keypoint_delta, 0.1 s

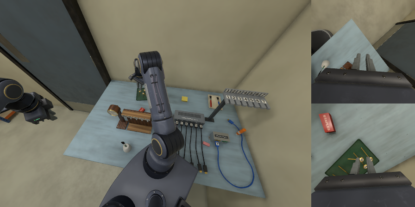R -138 630 646, -13 99 -3, -81 -9 58, 19. L -475 417 242, -20 96 19, -55 -28 79, 16. Base. Head -53 53. Camera 741, 0 80 60, 100 0 0

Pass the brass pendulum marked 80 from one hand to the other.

R499512509521501501493500500 B500500500 E500500
